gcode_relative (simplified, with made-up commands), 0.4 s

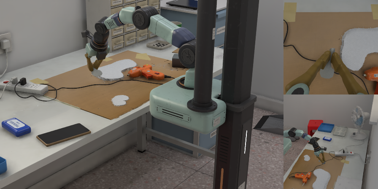R 564 -32 70, 47 -17 -87, -34 -94 0, 2. Camera -730 1245 693, 58 -72 -38, -78 -63 0

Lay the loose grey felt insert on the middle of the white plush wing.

G91 G1 X-43.2 Y13.8 Z3.4 A1.2 B2.8 C-4.4 S0.0
